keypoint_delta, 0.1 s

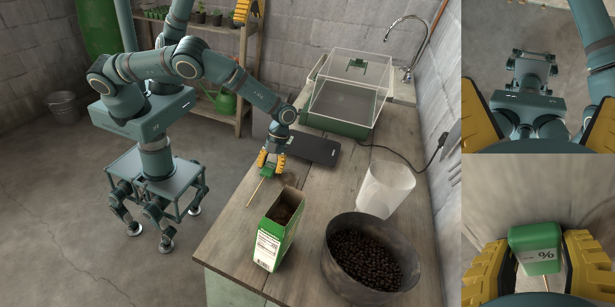R 160 618 681, -14 94 -31, 89 -1 -45, 43. L 60 186 855, 0 100 0, -45 0 -89, 87. Camera 635, 2 64 77, 100 -3 0

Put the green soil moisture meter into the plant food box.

R500482499510500496492500505 L500500500498500496502500504
